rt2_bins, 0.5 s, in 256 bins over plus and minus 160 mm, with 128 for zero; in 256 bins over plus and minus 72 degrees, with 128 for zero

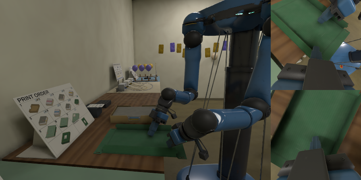R 504 -123 19, 50 -4 -86, -8 -100 0, 0. L 525 39 45, -5 -70 -71, -100 8 -1, 0. Base. Camera 941 464 395, -51 -84 -19, -85 52 -4

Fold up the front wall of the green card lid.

0 128 128 128 128 128 128 255 67 127 131 128 127 148 255 128 128 128
